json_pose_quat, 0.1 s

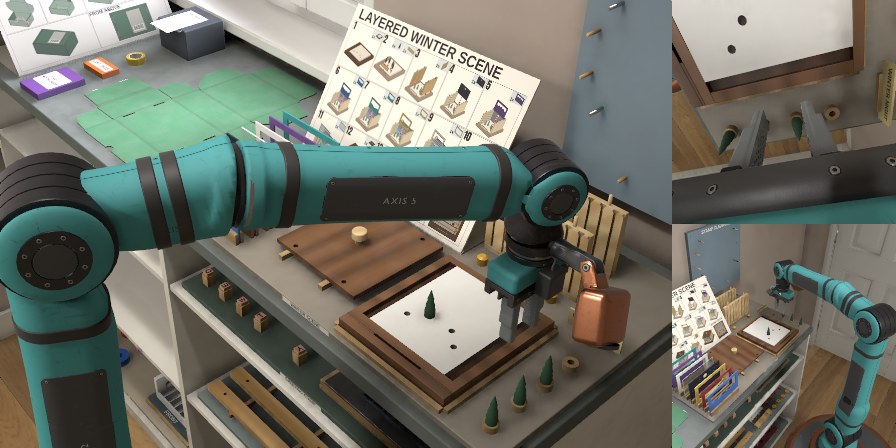R 625 -69 97, 0 0 -100, 96 29 0, 36. Base. Camera 61 -754 875, 33 74 -58, 91 -40 -1
{"arm": {"position": [0.625, -0.069, 0.097], "rotation": [0.002, -0.597, -0.802, -0.001], "gripper": 0.036}, "base": [0.000, 0.000, 0.000]}

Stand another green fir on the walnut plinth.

{"arm": {"position": [0.644, -0.108, 0.103], "rotation": [-0.001, -0.598, -0.802, 0.001]}}
